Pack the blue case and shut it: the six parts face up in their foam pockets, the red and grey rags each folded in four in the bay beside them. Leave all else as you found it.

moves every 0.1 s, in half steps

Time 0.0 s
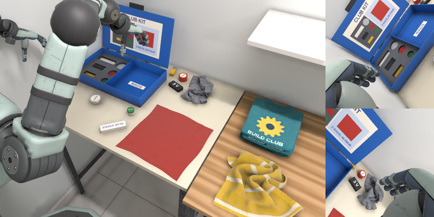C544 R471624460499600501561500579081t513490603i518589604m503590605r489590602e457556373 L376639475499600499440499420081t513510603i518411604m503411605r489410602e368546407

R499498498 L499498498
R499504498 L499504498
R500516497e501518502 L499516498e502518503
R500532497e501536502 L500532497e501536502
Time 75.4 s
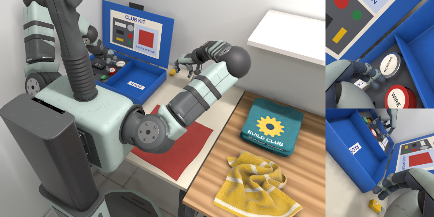C544 R520678497496598518419486557042t513511605i520565606m505566606r492534555e547604408 L433689524498600500479500402055t513495605i520428605m505428605r492466551e393587478

R506526595t501513499i500491499m500491498r500500498 L494402487500498503500r500500504e470452442
R510526594t500501500i501500500m500499500r500499500 L489398476501494507500r500500503
R515526590t500504500i500500499m500499500r500500501 L485404468502492509500
R514522573t499498500i500504500m500504501r500500501 L485424468502492509500r500500501
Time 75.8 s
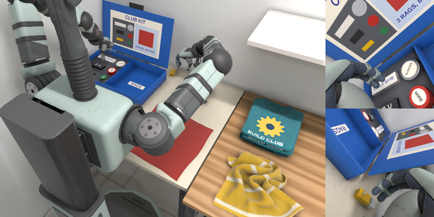C544 R522684516496598517419486556035t513515605i520563605m505562605r492534555e540616425 L431669520494600501483500401056t513495604i520427605m505426605r492466555e388576464

R510514551 L490446475501494507500
R505504526500502500500m500502500 L493472485500496503500
hold
hold
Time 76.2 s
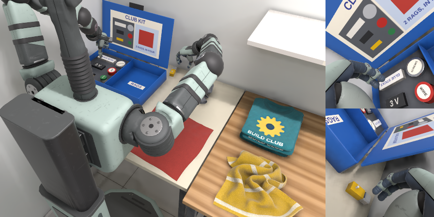C544 R523685521496598517419486557037t513514605i520564605m505565605r492534555e535624431 L429664517492600501486500401056t513495604i520427605m505426605r492466555e387573457

hold
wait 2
R502498496 L503498498
R502498493
hold
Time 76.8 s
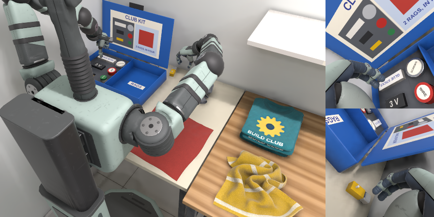C544 R523685521496598517419486557037t513514605i520564605m505565605r492534555e535623431 L430664517492600501486500401056t513495604i520427605m505426605r492466555e388573457

hold
hold
R485510510501500502500
R472524522
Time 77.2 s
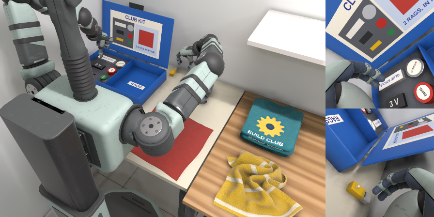C544 R523685522495598518419486557037t513514605i520564605m505565605r492534555e535624431 L430664517492600501486500401056t513495604i520427605m505426605r492466555e388573457

R461534531501502504500
R459536532
R461536528501502504500
R467534523
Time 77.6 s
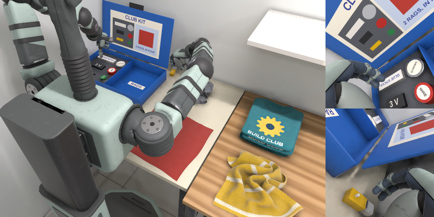C544 R514693528493598518420484558037t513514605i520564605m505565605r492534555e528633438 L430664518492600501486500401056t513495604i520427605m505426605r492466555e388573457

R476532514
R482532506
R493530501
R498526497
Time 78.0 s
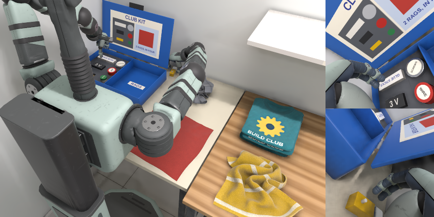C544 R510700531492598518420483558037t513514605i520564605m505565605r492534555e523641441 L430664517492600501486500401056t513495604i520427605m505426605r492466555e388573457

R502514496
R499504496
R499498496
hold
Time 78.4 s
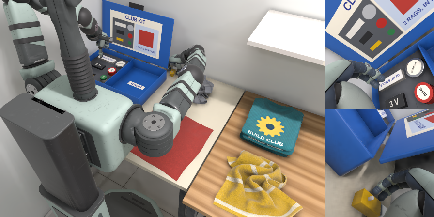C544 R511702531492598518420483558037t513514605i520564605m505565605r492534555e522643441 L430664517492600501486500401056t513495604i520427605m505426605r492466555e388573457

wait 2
Rt500504500i500497500m500496500
Rt500506500i500495500m500495500
Rm500495500
Rt500505500i500495500m500495500
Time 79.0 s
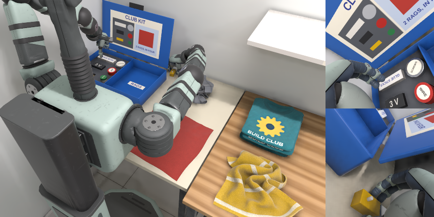C544 R511702531493598518420483558028t513519605i520560605m505560605r492534555e522643441 L430664517492600501486500401056t513495604i520427605m505426605r492466555e388573457

Rt500504500i500495500m500495500
Rt500504500i500495500m500495500
Rt500500499i500495500m500499500
Rt500499500i500495500
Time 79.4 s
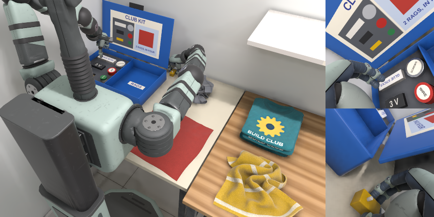C544 R511702531493598518420483558021t513522605i520554605m505556606r492534555e522643441 L430664517492600501486500401056t513495604i520427605m505426605r492466555e388573457

Ri500495500
Rt500503499i500500499m500498499
Rt501509498i500499499m500496499r500500499
Rt501513497i499497499m500494498r500500497
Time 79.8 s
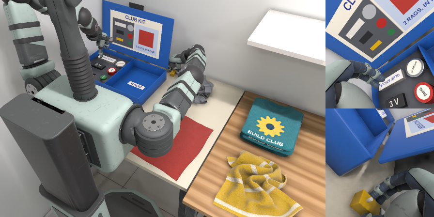C544 R511702531493598518420483558020t513522604i520553605m505556605r492534555e522643441 L430664517492600501486500401056t513495604i520427605m505426605r492466555e388573457

Ri499495499
Ri499494498m500494498
Rr500500498
Rr500500498
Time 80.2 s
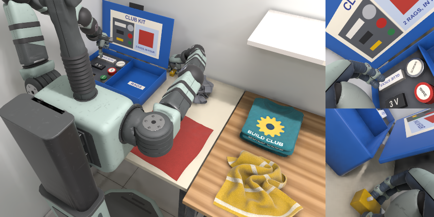C544 R511702531493598518420483558018t513523604i520553605m506555605r492534552e522643441 L430664517492600501486500401056t513495604i520427605m505426605r492466555e388573457

Rt501511497r500500498
R502490493
R507476489i499495499r500500498
R521462481
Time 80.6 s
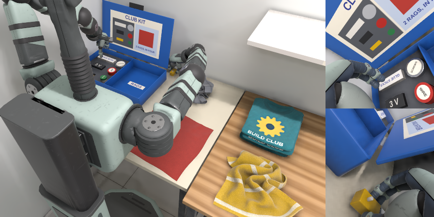C544 R511700531493598518420483558018t513523604i520553605m506555605r492534550e524640440 L430664518492600501486500401056t513495604i520427605m505426605r492466555e388573457

R538456468
R542456457500506500500r500501498 L502498496
R534460446500514500500
R513466442500524500500e560428440
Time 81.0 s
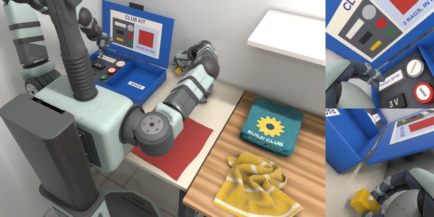C544 R519692523493598519423483562018t513523604i520553605m506555605r492535548e535627433 L430664517492600501486500401056t513495604i520427605m505426605r492466555e388573457

R497472441500532500500e549432439
R486476443499534498500t500511497r500501499e535442444
R481480444499534498500
R480478445499536498500
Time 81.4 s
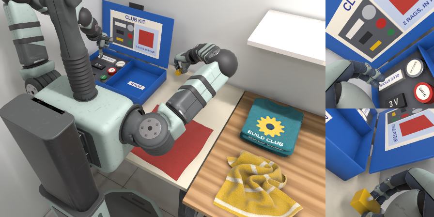C544 R518687512498598520440483578018t513523604i520553605m506555605r492536547e543614420 L430664517492600501486500401056t513495604i520427605m505426605r492466555e388573457

R481480444499536498500
R482480445499536498500
R482480445499536498500
R486482453499532498500
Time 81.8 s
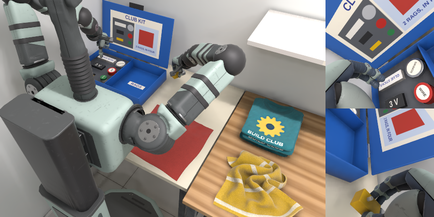C544 R514683501504598518463484592018t513523604i520553605m506555605r492536547e545605412 L430664517492600501486500401056t513495604i520427605m505426605r492466555e388573457

R488486466500522500500
R493490478500514500500
hold
hold
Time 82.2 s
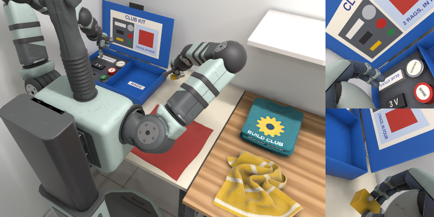C544 R513681496506598518475484595018t513523604i520553605m506555605r492536547e544601409 L430664517492600501486500401056t513495604i520427605m505426605r492466555e388573457

hold
hold
hold
R499500498
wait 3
B497500500
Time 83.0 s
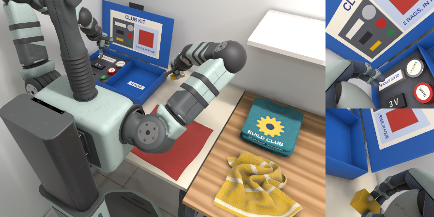C544 R513681496506598518474484595018t513523604i520553605m506555605r492536547e544601409 L430664517492600501486500401056t513495604i520427605m505426605r492466555e388573457

B489499499
B476498497
B463497495
B452496494
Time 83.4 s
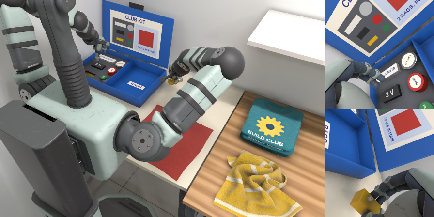C544 R509682486506598517475485596018t513523604i520553605m506555605r492536547e540601401 L426664508492600501485500401056t513495604i520427605m505426605r492466555e384573449

B443496494
B437495493
B434495492
L500500500 B433495492
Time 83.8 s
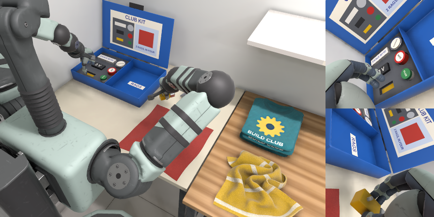C544 R500681460507598517477484596018t513523604i520553605m506555605r492536547e530601376 L417664484492600501483500401056t513495604i520427605m505426605r492466555e375573428

B435495493
B440495493
B448496494
B458497495
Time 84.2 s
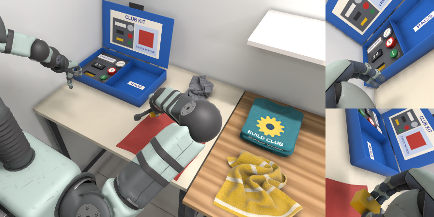C544 R490681437507598518479484596018t513523604i520553605m506555605r492536547e518601351 L409663462492600502481500402056t513495604i520427605m505426605r492466555e365573407

B468497496
B481498498
hold
hold
